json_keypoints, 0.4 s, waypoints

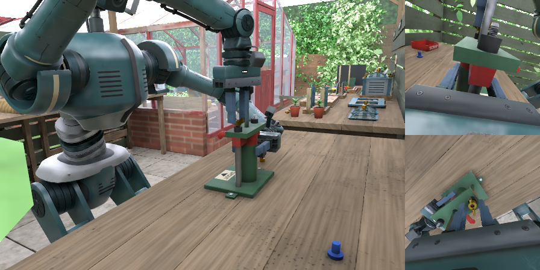R 430 43 989, 0 0 -100, -39 -92 0, 27. L 432 98 895, 0 -100 1, -100 0 0, 54. Base. Camera 711 -589 1118, -50 83 -24, 86 51 -4
{"right": {"points": [430.0, 43.2, 1108.7, 439.5, 64.3, 988.6, 421.1, 21.1, 988.7]}, "left": {"points": [431.7, 217.7, 893.0, 394.8, 97.7, 894.5, 468.5, 97.6, 894.8]}, "base": [0.0, 0.0, 0.000]}

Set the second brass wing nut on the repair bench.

{"right": {"points": [430.4, 42.5, 1108.9, 434.4, 51.8, 989.0, 426.6, 33.4, 988.9]}, "left": {"points": [432.5, 218.0, 892.9, 400.7, 98.0, 894.4, 464.4, 98.1, 894.7]}, "base": [0.1, -0.1, 0.000]}
